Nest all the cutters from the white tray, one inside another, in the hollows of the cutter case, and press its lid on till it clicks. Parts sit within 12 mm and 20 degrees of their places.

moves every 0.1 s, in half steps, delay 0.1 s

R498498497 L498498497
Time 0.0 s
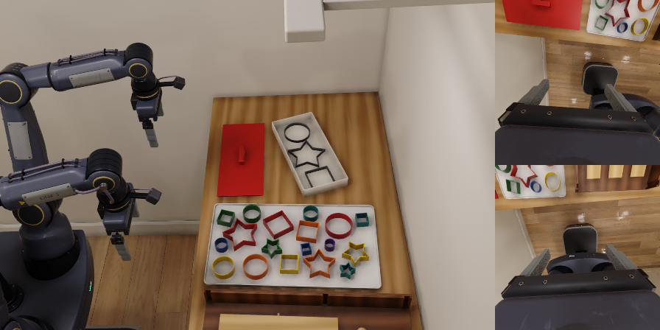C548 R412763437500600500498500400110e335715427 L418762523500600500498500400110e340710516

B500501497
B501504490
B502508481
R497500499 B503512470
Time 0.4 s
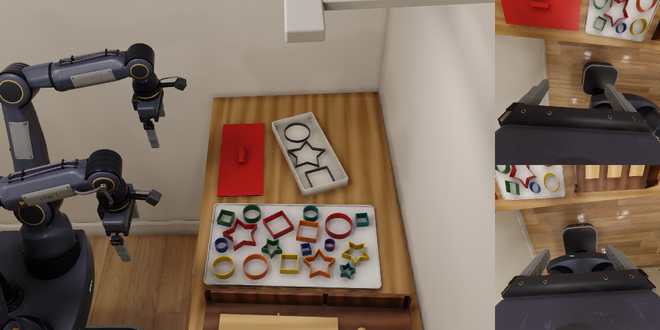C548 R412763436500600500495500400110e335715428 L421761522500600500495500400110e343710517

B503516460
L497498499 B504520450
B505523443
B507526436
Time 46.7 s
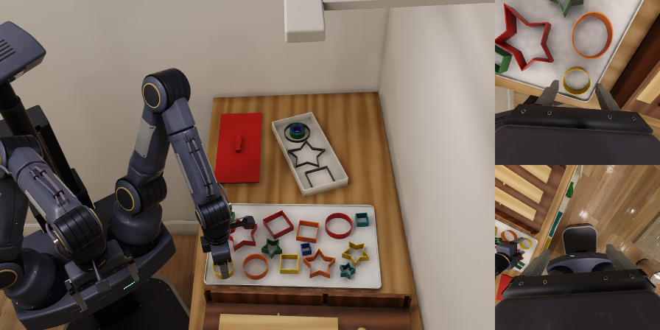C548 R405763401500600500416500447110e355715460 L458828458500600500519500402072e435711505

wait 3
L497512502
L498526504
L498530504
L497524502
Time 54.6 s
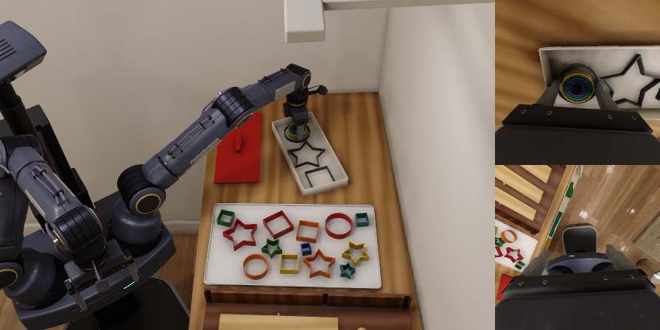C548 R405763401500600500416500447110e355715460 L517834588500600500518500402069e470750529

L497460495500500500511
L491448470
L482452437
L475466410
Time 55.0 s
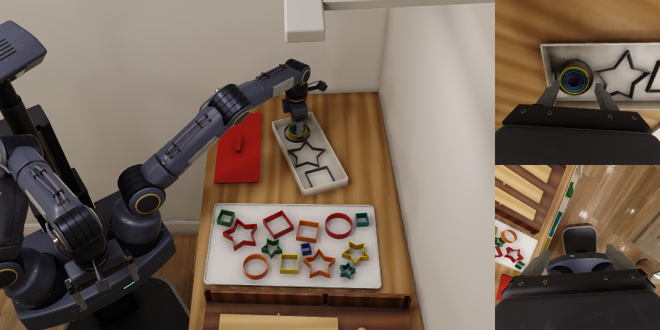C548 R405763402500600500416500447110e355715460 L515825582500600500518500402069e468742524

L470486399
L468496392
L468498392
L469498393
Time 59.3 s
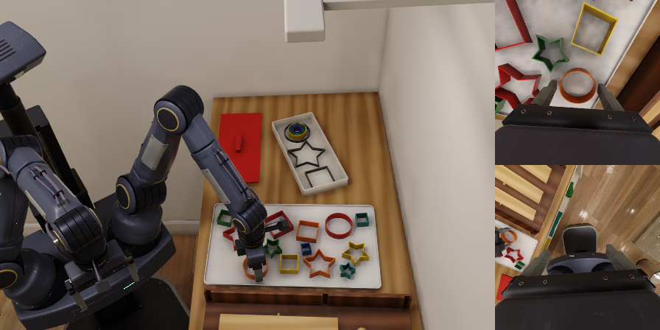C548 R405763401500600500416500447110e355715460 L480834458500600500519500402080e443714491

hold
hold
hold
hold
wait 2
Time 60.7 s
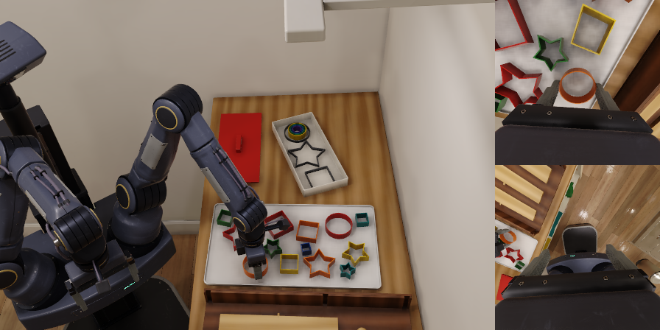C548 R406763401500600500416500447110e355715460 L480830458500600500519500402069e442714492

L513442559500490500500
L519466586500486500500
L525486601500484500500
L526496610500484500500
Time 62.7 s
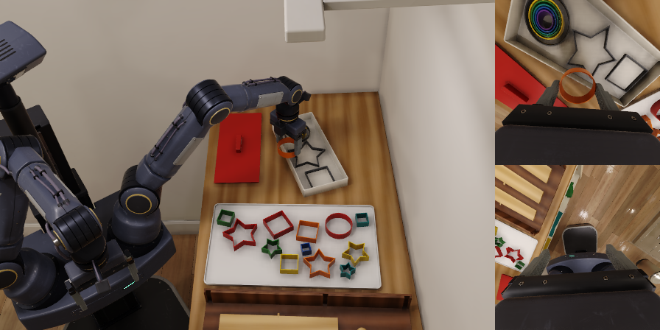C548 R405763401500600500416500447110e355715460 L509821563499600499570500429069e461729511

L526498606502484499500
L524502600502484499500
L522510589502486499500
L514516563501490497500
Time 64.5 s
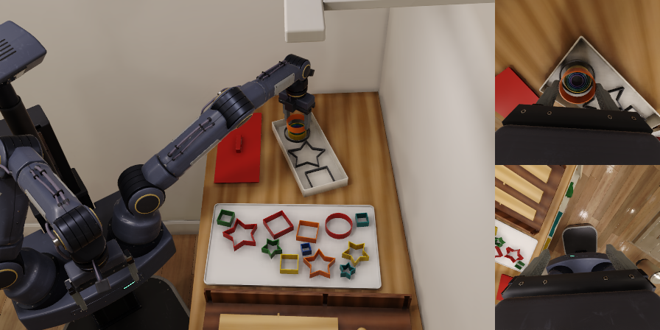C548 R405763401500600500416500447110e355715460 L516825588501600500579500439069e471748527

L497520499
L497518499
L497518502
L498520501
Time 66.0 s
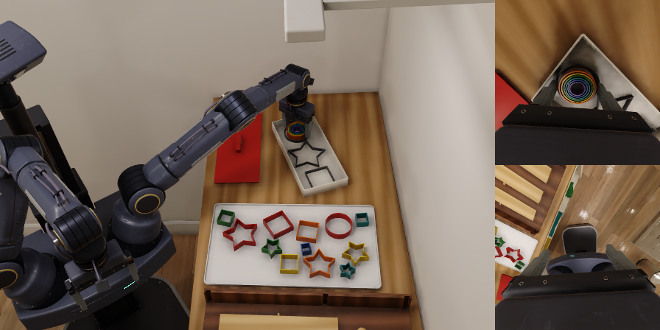C548 R405763401500600500416500447110e355715460 L516834588500600500579500439077e472751527

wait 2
L499478498
L501458494500500500511
L506446469500502500500
L513452438500506500500
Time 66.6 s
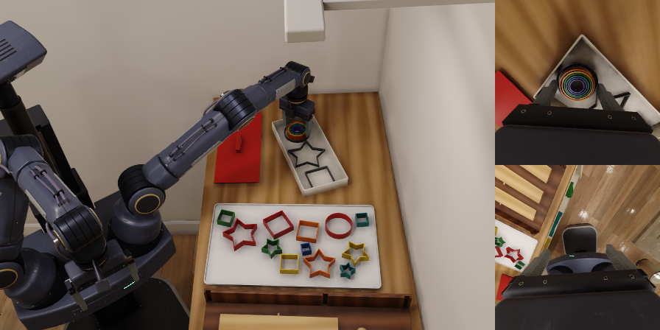C548 R405763401500600500416500447110e355715460 L517829587500600500579500439077e471748525

L522468411500508500500
L524486397500508500500
L525496391500510500500
L526498388500510500500
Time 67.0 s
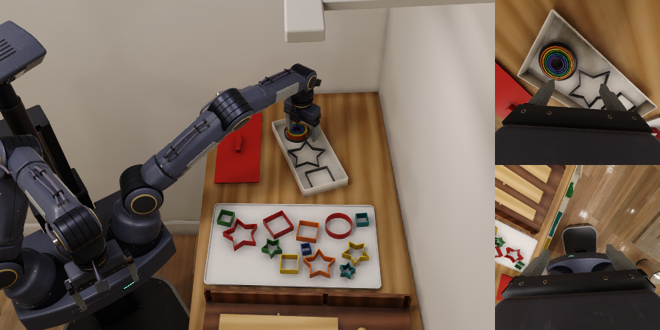C548 R405763401500600500415500447110e355715460 L521823572500600500576500435088e470741517

L526498388498510501500
L525498391498510501500
L527498390500510500500
L526498393500510500500
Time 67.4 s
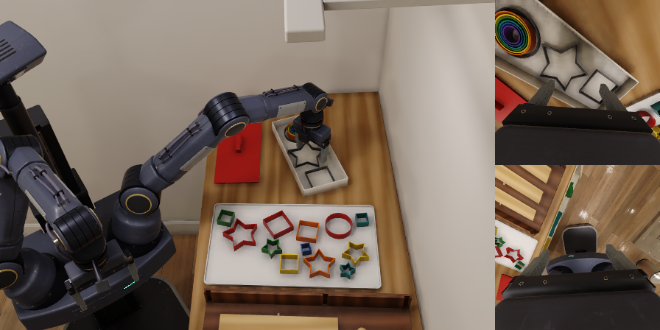C548 R405763401500600500416500447110e355715460 L526823549500600500571500430088e468735506

L527498390500510500500
L525498391500508500500
L526498388500508500500
L527498390500510500500
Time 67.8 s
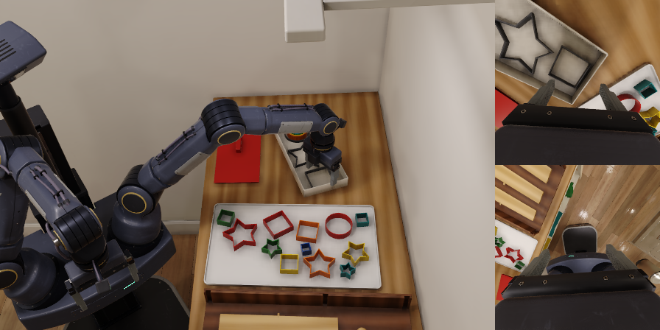C548 R405763401500600500416500447110e355715460 L532823526500600500566500425088e467732496

L527498390497510499500
L525500391497510499500
L524504397500510500500
L520510409500508500500
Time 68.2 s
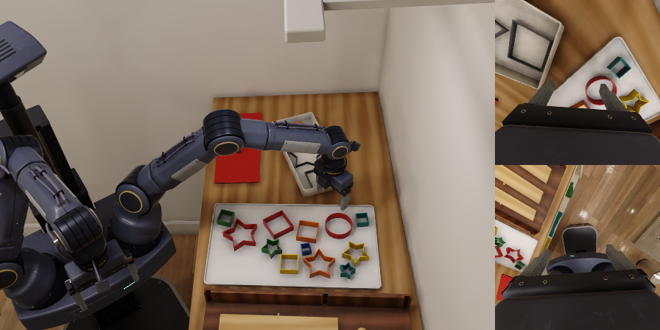C548 R405763401500600500416500447110e355715460 L538824501500600500560500420088e468734486

L513518438
L507522464499502498500
L501514487
L498504497500502500500
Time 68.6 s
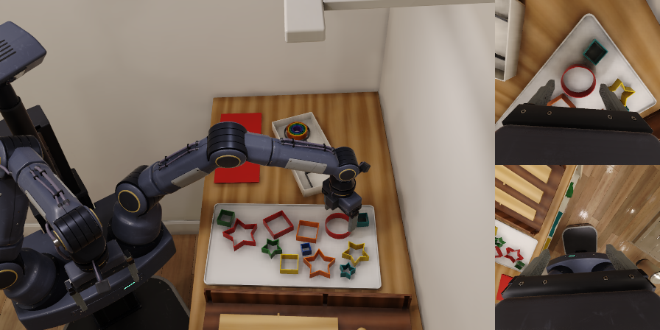C548 R405763401500600500416500447110e355715460 L541828489500600500558500418088e470737482

hold
hold
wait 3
L496498501
hold
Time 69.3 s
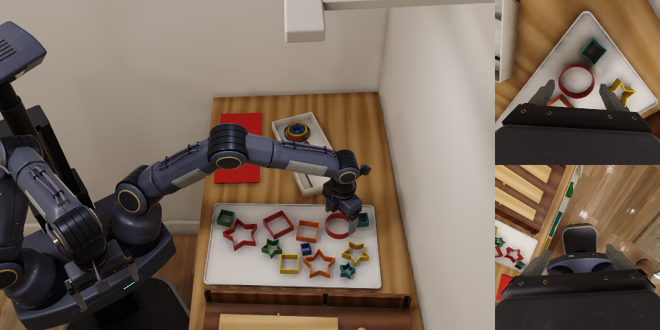C548 R405763401500600500416500447110e355715460 L541828489500600500557500418088e470737482

L497496502
hold
hold
L496512501
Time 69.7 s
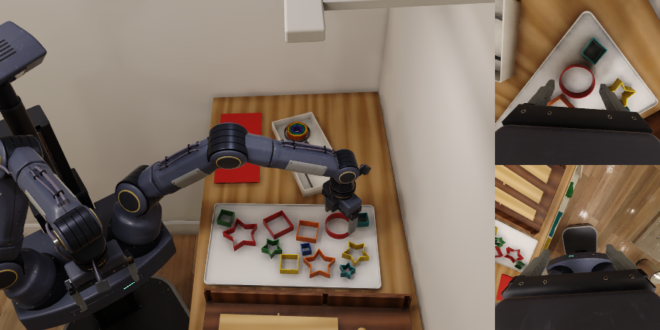C548 R405763401500600500416500447110e355715460 L541828489500600500557500418088e470737482

L494526499
L494530499
L496522501
L497510502
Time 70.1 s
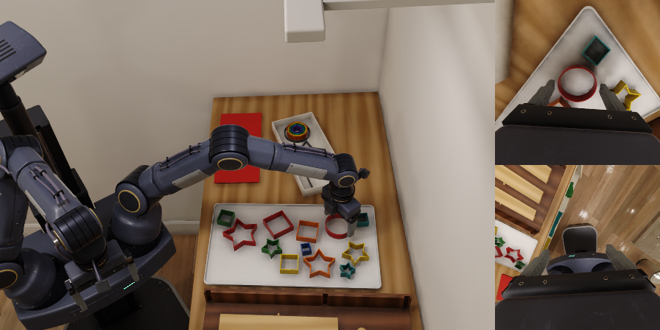C548 R405763401500600500416500447110e355715460 L541832489500600500557500418088e471738481

hold
hold
L497498499500500500486
hold
hold
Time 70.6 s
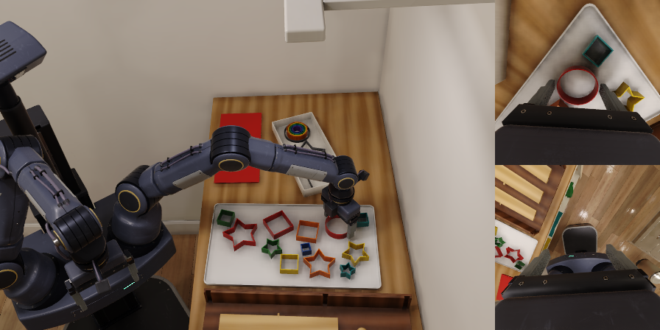C548 R405763401500600500416500447110e355715460 L541834489500600500557500418088e471739481

hold
L498498501499500498494
hold
hold
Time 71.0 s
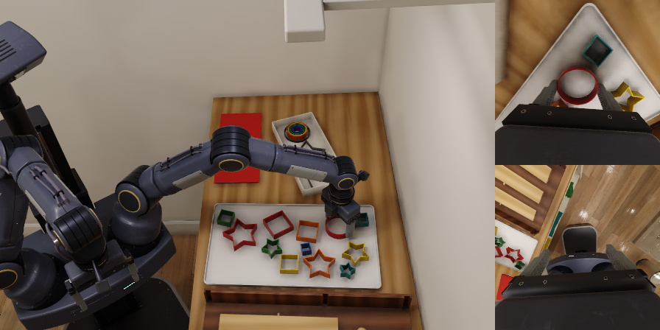C548 R405763401500600500416500447110e355715460 L541834489500600500557500418077e471739482

hold
L498470501
L496442505
L489428529500496500500
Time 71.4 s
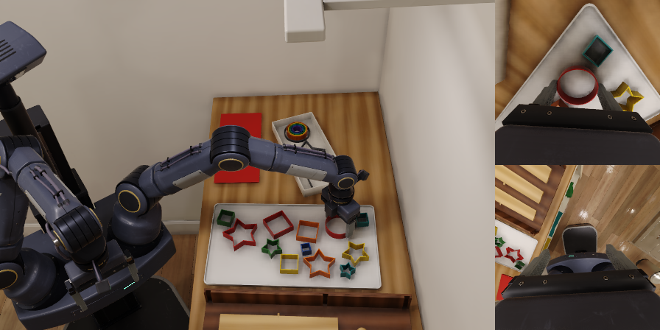C548 R406763401500600500416500447110e355715460 L541832489500600500557500418077e471738482

L480438560500492500500
L475464587500490500500
L472484606500488500500
L470496609500486500500
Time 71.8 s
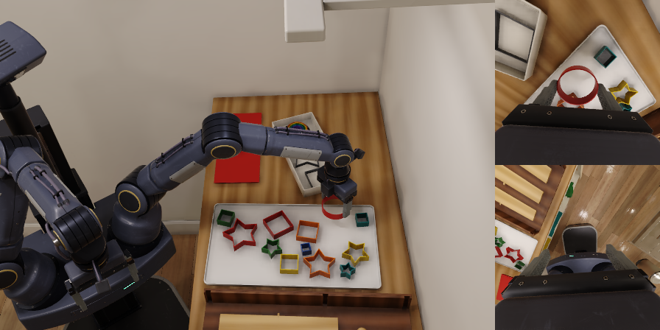C548 R405763401500600500416500447110e355715460 L538821500500600500561500421077e466732487

L469498611500486500500
L469498611500488500500
L469498611501488502500
L470496609501486502500e508512533
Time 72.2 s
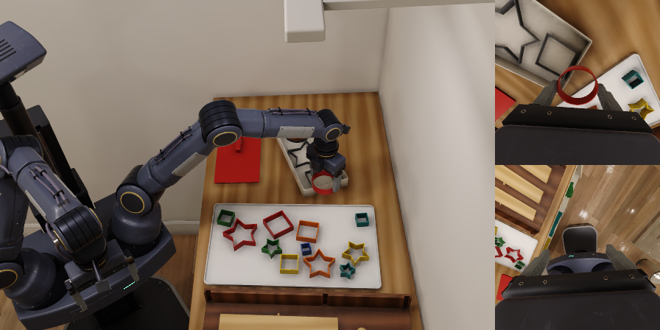C548 R405763401500600500416500447110e355715460 L532821522500600500568500427077e465731496

L470498612502486499500e509514535
L470498609502488499500
L469498608500488500500
L469498611500488500500
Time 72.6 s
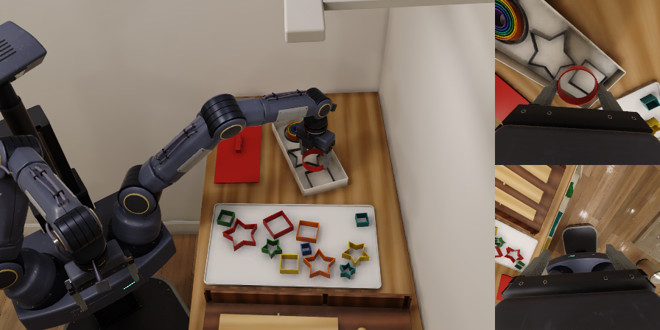C548 R405763401500600500416500447110e355715460 L527821545500600500575500433077e467733504

L468498613500486500500
L469498611502486499500
L471498607502488499500
L472502601500488500500
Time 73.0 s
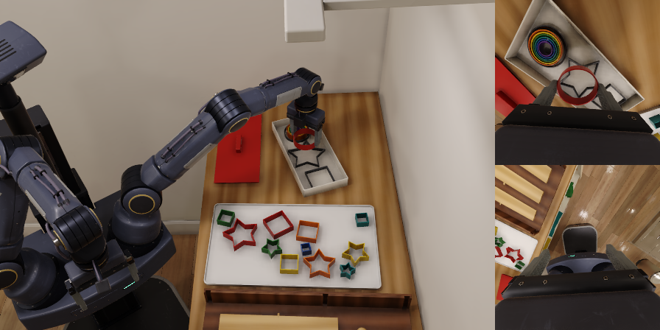C548 R405763401500600500416500447110e355715460 L520820571500600500581500442077e469740517

L473508593500488500500
L480516567
L487518538
L495512513502498499500
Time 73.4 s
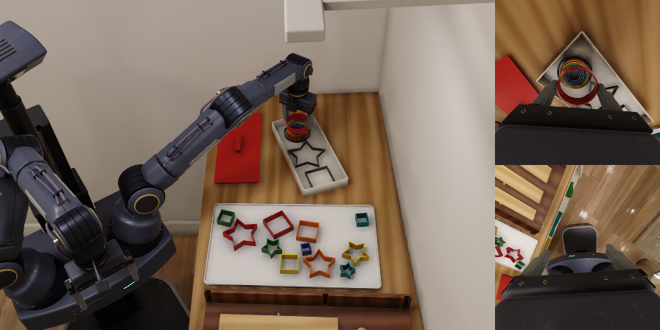C548 R405763402500600500416500447110e355715460 L516823587500600500585500447077e470747527

L498504504
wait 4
L499498498
hold
hold
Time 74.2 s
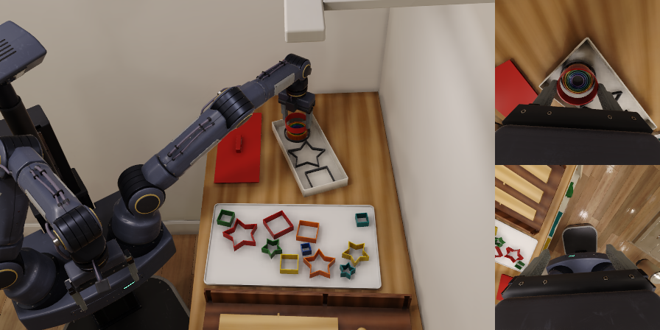C548 R405763401500600500416500447110e355715460 L516824588500600501585500447077e470748527

hold
L497508499
L497516499
L497522499
L499520498
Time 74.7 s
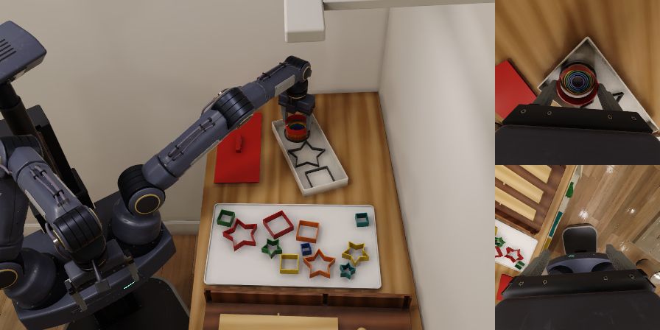C548 R405763401500600500416500447110e355715460 L516827588500600501585500447077e471748527

L500518500
L501516502
L499520503
L498524501
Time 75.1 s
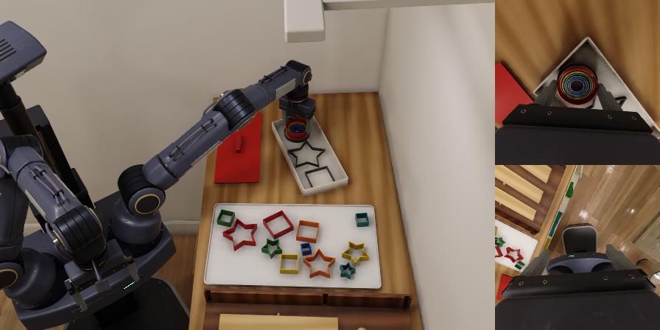C548 R405763401500600500416500447110e355715460 L517831588500600501585500447077e472750527

L497516499
hold
hold
hold
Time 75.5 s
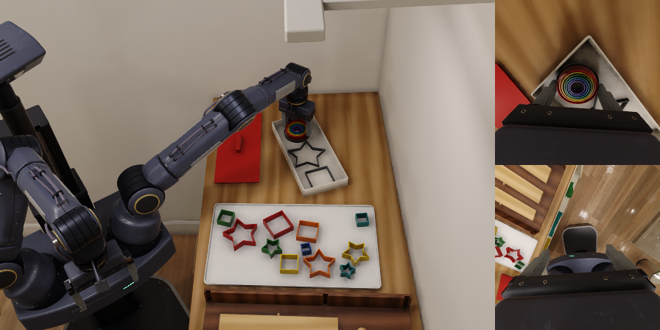C548 R405763401500600500416500447110e355715460 L516833588500600500585500447077e472751528

L498492501
L499476503500500500500
L498464501
L497464499
L496478498
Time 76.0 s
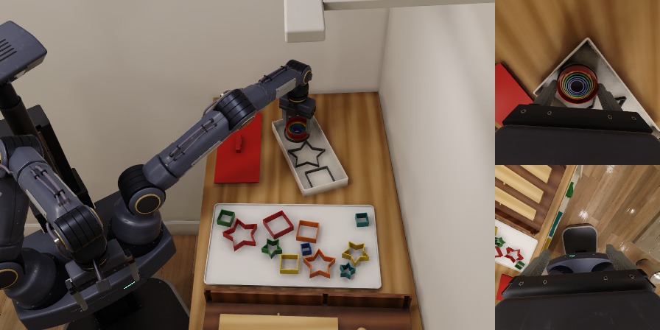C548 R406763402500600500416500446110e355715460 L517829589500600500585500447077e471750528

L497492499
hold
hold
L501498502487500506500
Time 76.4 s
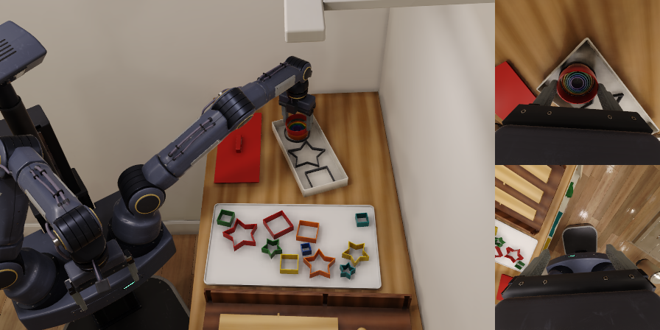C548 R405763401500600500416500447110e355715460 L517827588500600500585500447077e471749527

L502502503479500512500
L499512506483500511500
L497516502
L496514498
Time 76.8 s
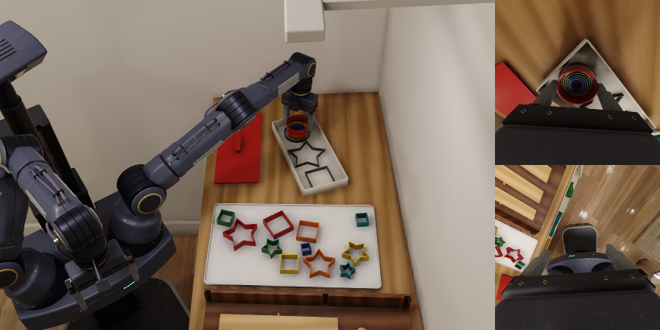C548 R406763402500600500416500447110e355715460 L517828589493599490585501447077e472758534

L496514498
L498512497
L498504497
L496506498
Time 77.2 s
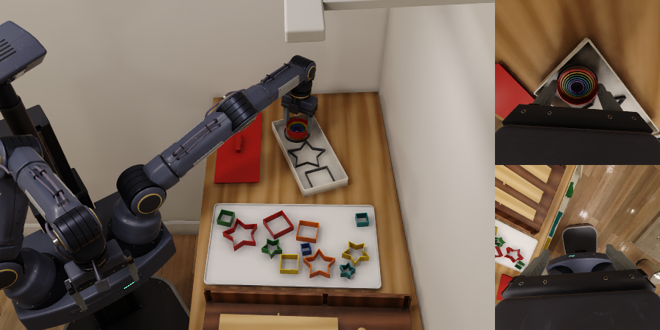C548 R405763401500600500416500447110e355715460 L517831589493599491585501447076e472758534

L496512498
L497516499
L497516499
hold
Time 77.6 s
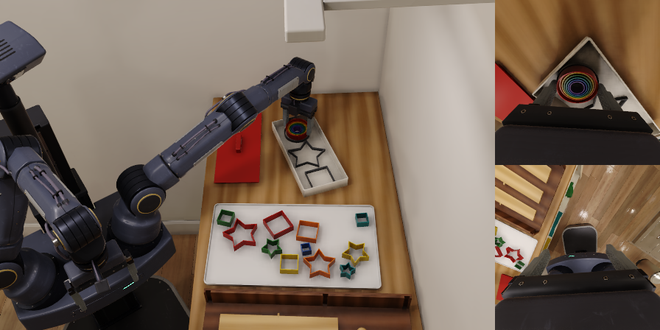C548 R405763401500600500416500447110e355715460 L516832588494599490585500447077e472759534

hold
L500504500494500502500
L500498500487500506500
L501492497484500508500
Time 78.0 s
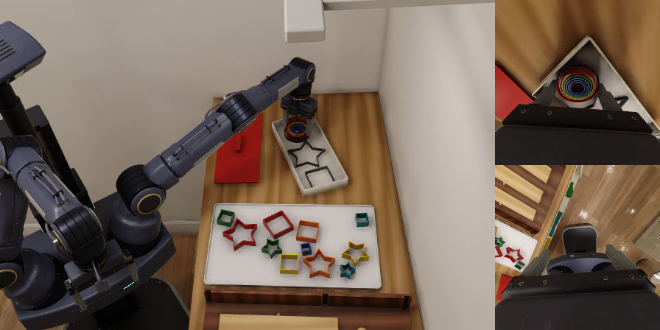C548 R405763401500600500416500446110e355715460 L516832588491599486585500447076e472762537

L498490497486498507500
L498498497491498504500
L496506498
L496510498
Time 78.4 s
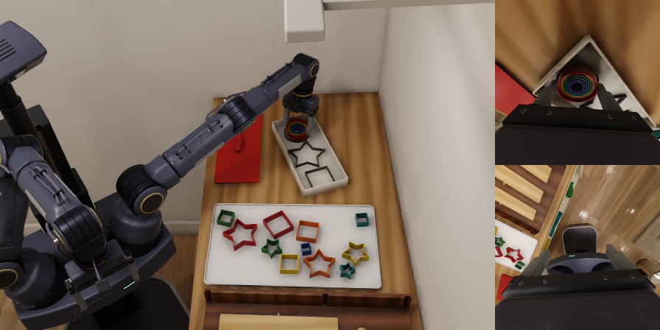C548 R405763402500600500415500447110e355715460 L516832588487597479585500447076e471769543

L499510498
hold
hold
hold
